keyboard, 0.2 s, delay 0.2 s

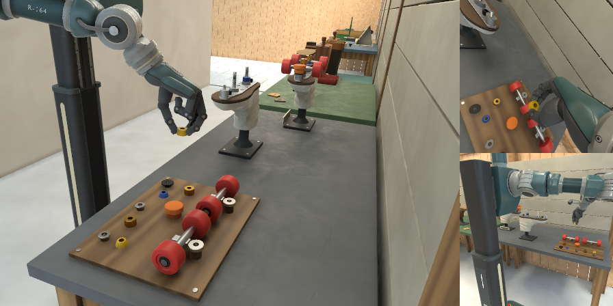R -89 240 676, 1 100 -1, 98 -1 18, 14, tips 15 33 123, 24 62 125, 6 62 125, -10 43 56, -22 41 51. Base. Camera 1199, 2 40 92, 100 -5 0

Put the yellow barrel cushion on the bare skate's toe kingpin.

> d11 r32 w31 e3 x14
